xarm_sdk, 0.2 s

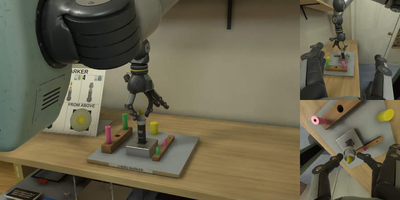R 556 -166 163, -1 0 -100, 79 -62 -1, 34, tips 0 -27 145, 23 99 132, 0 25 146, -23 101 130. L 493 150 310, -6 -100 -7, -99 7 -13, 126, tips 0 76 145, 23 -74 147, 0 -74 147, -23 -74 147. Camera -404 -415 519, 93 21 -29, 21 -98 -3
right.set_servo_cartesian([556.4, -166.2, 162.6, -179.7, 0.2, 52.0])
right.set_gripper_position(227)
right.move_thumb(0.0, -26.7, 144.6)
right.move_index(23.0, 98.8, 132.5)
right.move_middle(0.0, 24.7, 146.3)
right.move_ring(-23.0, 101.4, 130.3)
left.set_servo_cartesian([493.4, 150.4, 310.1, -118.9, -81.7, -154.6])
left.set_gripper_position(850)
left.move_thumb(0.0, 75.8, 144.9)
left.move_index(23.0, -74.1, 146.5)
left.move_middle(0.0, -74.1, 146.5)
left.move_ring(-23.0, -74.1, 146.5)

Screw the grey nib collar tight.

right.set_servo_cartesian([556.3, -165.8, 162.8, -179.7, 0.2, 51.8])
right.set_gripper_position(185)
right.move_thumb(0.0, -22.7, 144.6)
right.move_index(23.0, 103.1, 128.3)
right.move_middle(0.0, 20.7, 146.3)
right.move_ring(-23.0, 103.2, 128.6)
left.set_servo_cartesian([493.4, 150.3, 310.2, -119.0, -81.7, -154.5])
